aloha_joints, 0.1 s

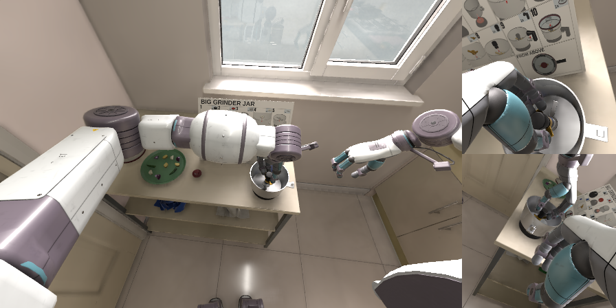R joints 43 94 -54 113 123 -50 -73, 443 -459 986, 1 0 -100, 27 96 0, 33, tips 22 31 153, 34 84 154, 9 85 154. L joints 84 10 -97 108 51 -95 114, 492 -188 928, -26 -8 -96, -93 -25 27, 36, tips 21 -30 153, 34 -86 155, 9 -86 154. Torso joints 549. Base. Camera 130 -5 1522, 63 -5 -78, -7 -100 0
[1.464, 0.179, -1.686, 1.884, 0.889, -1.652, 1.997, 0.30, 0.021, -0.030, 0.153, 0.034, -0.086, 0.155, 0.009, -0.086, 0.154, 0.751, 1.639, -0.942, 1.970, 2.139, -0.877, -1.282, 0.28, 0.022, 0.031, 0.153, 0.034, 0.084, 0.154, 0.009, 0.085, 0.154, 0.549, 0.000, 0.000, 0.000]

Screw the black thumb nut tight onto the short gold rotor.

[1.416, 0.119, -1.636, 1.823, 0.957, -1.850, 2.421, 0.30, 0.021, -0.030, 0.153, 0.034, -0.086, 0.155, 0.009, -0.085, 0.154, 0.751, 1.640, -0.942, 1.971, 2.140, -0.876, -1.282, 0.28, 0.022, 0.031, 0.153, 0.034, 0.084, 0.154, 0.009, 0.085, 0.154, 0.548, 0.000, 0.000, 0.000]
